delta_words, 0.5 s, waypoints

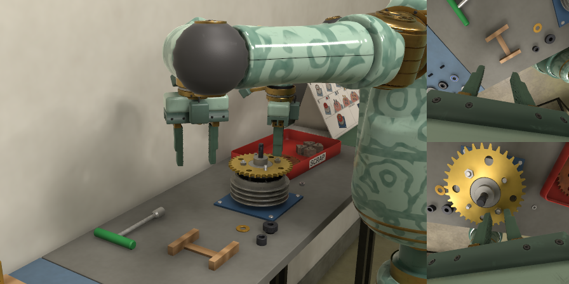R 154 428 1228, 0 100 0, 18 0 98, 23. L -31 351 953, 0 100 -1, 98 0 19, 49. Base. Camera 1402, 0 32 95, 100 0 0

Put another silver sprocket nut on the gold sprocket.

R right 25 up 10 away 31 ccw 37 L right 0 B500500500
